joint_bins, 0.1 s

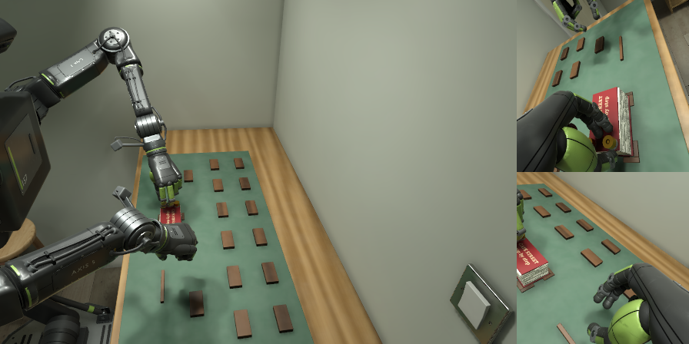R joints 103 73 -107 116 99 -43 19, 440 -223 949, -15 31 -94, 90 43 0, 26, tips 15 26 124, 24 67 125, 6 68 125, -10 40 66, -21 39 59. L joints 121 30 -136 118 90 -17 18, 411 44 904, 0 1 -100, -41 91 1, 23, tips 15 -28 125, 24 -65 126, 6 -66 125, -10 -40 66, -22 -39 60. Torso joints 381. Base. Camera 482 -882 1587, 19 82 -53, 98 -19 6

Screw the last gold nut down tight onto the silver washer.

128 128 128 128 128 128 128 71 128 128 128 128 128 128 128 128 128 128 128 128 128 128 128 122 133 137 132 102 114 160 61 128 128 128 128 128 128 128 128 128 128 128 128 128 128 128 128 128 128 128
